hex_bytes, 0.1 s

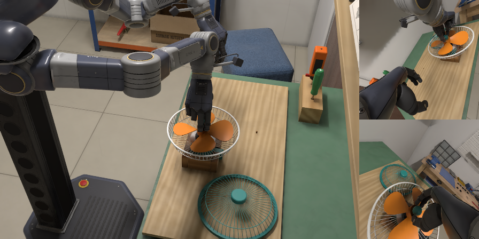R 73 881 908, 0 100 -1, -9 -1 -100, 28, tips 15 25 124, 24 68 125, 6 68 125, -10 41 59, -22 41 52. L 103 835 1183, 0 100 -1, -66 0 75, 48, tips 15 -15 124, 23 -78 126, 6 -78 126, -10 -40 66, -21 -40 59. Base. Camera 1052, 0 69 72, 100 0 0

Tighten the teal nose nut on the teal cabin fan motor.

7FE7FF80580C801596B208008008008008008008008008008017F981C8008008008008008008008008007EF800800800800800800800800800800800800800800800800800800
